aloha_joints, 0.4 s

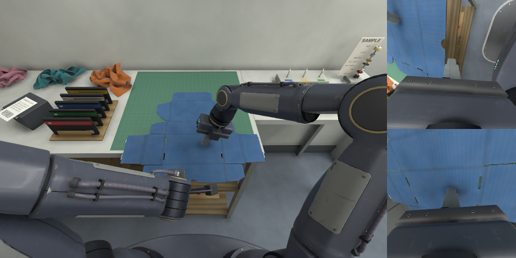R joints -10 31 11 99 -10 51 26, 455 -40 836, 1 31 -95, 0 -95 -31, 0. L joints -50 16 7 139 -59 42 12, 288 42 822, 46 0 -89, -89 0 -46, 0. Torso joints 368. Base. Head 0 49. Camera 49 -1 1379, 66 0 -75, 0 -100 0
[-0.865, 0.281, 0.116, 2.432, -1.038, 0.732, 0.217, 0.00, -0.179, 0.549, 0.194, 1.723, -0.175, 0.892, 0.456, 0.00, 0.368, 0.000, 0.000, 0.000, -0.002, 0.854]

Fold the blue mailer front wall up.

[-0.824, 0.334, 0.079, 2.405, -1.105, 0.684, 0.220, 0.00, -0.175, 0.558, 0.191, 1.729, -0.178, 0.881, 0.454, 0.00, 0.367, 0.000, 0.000, 0.000, -0.002, 0.854]
